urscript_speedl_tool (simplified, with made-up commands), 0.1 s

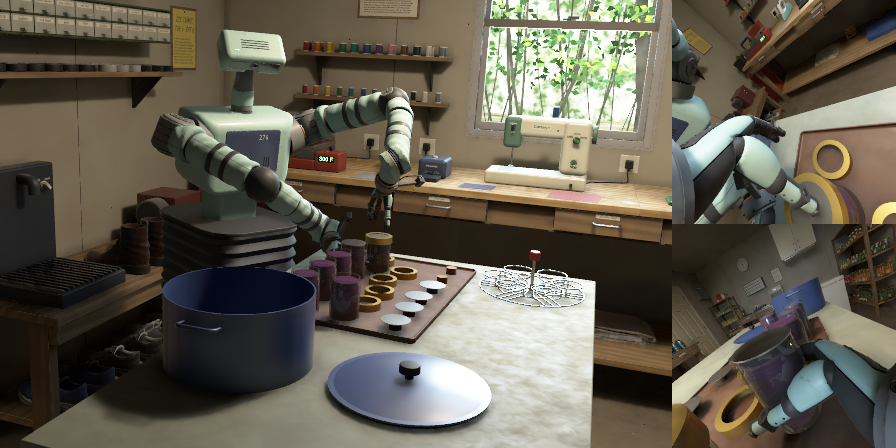R 74 528 1807, 76 34 -55, -58 0 -81, 71, tips 13 -9 104, 20 75 105, 5 75 105. L 143 432 1939, 0 100 0, 36 0 -93, 81, tips 12 10 103, 20 -88 105, 5 -89 106. Base. Camera 571, 1 23 97, 100 -5 0

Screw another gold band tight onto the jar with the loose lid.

right: speedl(in_tool([0.000, 0.000, 0.000, 0.00, 0.00, 0.00]), a=5)
right: rq_move(49)
right: set_thumb([0.000, 0.060, 0.007])
right: set_index([-0.004, -0.032, 0.000])
right: set_middle([0.000, 0.034, 0.001])
left: speedl(in_tool([0.037, -0.026, 0.002, 0.00, 0.02, -1.37]), a=5)
left: rq_move(0)
left: set_thumb([0.000, 0.000, 0.000])
left: set_index([0.000, 0.000, 0.000])
left: set_middle([0.000, 0.000, 0.000])
set_base([0.000, 0.000, 0.00])
